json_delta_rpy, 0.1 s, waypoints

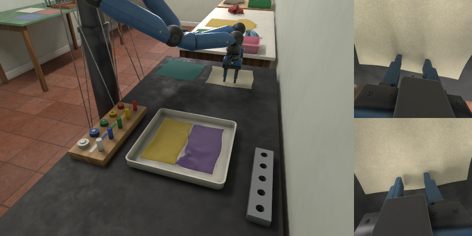R 626 98 25, 0 0 -100, 100 3 0, 45. L 622 282 24, 0 0 -100, -100 -3 0, 47. Base. Camera 703 -1109 594, -25 78 -58, 95 30 0

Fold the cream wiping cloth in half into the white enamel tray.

{"right": {"position": {"x": 0.2, "y": -1.4, "z": -14.3}, "rotation": {"roll": 0.2, "pitch": -0.3, "yaw": 0.1}}, "left": {"position": {"x": 0.2, "y": -0.6, "z": -13.6}, "rotation": {"roll": -0.1, "pitch": -0.4, "yaw": 0.1}}, "base": {"forward": 0.0, "left": -0.4, "turn_left": 0.0}}
